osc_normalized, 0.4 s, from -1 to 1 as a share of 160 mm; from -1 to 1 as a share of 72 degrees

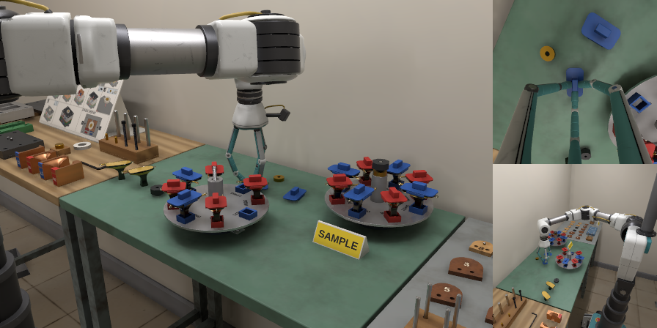R 614 -71 20, 0 0 -100, -97 -25 0, 12, tips 0 -13 199, 11 6 200, -10 6 199. Base. Camera -133 -880 496, 63 69 -36, 73 -68 -3

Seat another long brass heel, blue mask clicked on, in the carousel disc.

[-0.080, 0.110, 0.089, -0.006, 0.001, 0.021, 1.00, 0.000, 0.025, -0.007, -0.044, -0.030, -0.021, 0.046, -0.029, -0.024, 0.000, 0.000, 0.000]
